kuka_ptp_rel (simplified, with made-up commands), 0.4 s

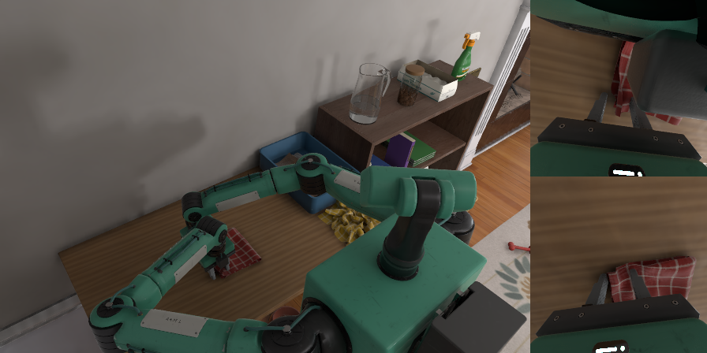R joints 84 -7 -106 55 91 -78 -117, 648 104 15, 0 -9 -100, 1 -100 9, 42. L joints 72 36 -91 105 75 -78 69, 539 112 15, 0 -10 -99, 0 -99 10, 42. Torso joints 657. Base. Camera -177 554 1158, 57 -49 -66, -62 -78 4

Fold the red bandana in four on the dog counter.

R: PTP_REL {A1 0.01, A2 0.54, A3 0.01, A4 0.47, A5 -0.05, A6 -0.13, A7 -0.16}
R: GRIP(32.9)
L: PTP_REL {A1 0.14, A2 -0.69, A3 0.10, A4 -0.31, A5 0.20, A6 -0.41, A7 0.38}
L: GRIP(33.9)
SET_base({forward 0.0, left 0.3, turn_left 0.04})
